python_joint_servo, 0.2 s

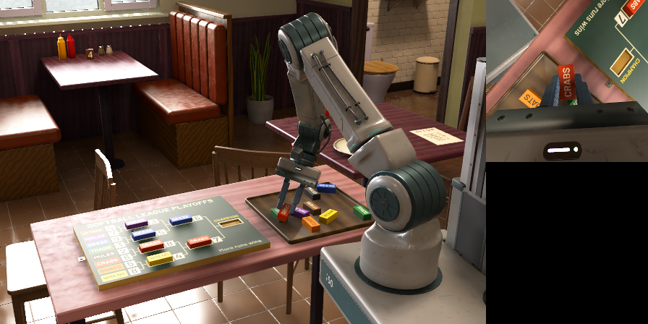R joints 68 46 -32 108 54 61 -11, 133 -445 76, 40 20 -90, 79 -56 23, 24. Torso joints 437. Base. Camera 594 856 748, -24 -90 -37, -97 26 -1
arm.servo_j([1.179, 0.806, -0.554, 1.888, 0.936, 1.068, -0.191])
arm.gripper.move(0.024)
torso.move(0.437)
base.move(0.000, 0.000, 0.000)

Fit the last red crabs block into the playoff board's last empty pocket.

arm.servo_j([1.174, 0.761, -0.523, 1.927, 0.961, 0.983, -0.340])
arm.gripper.move(0.000)
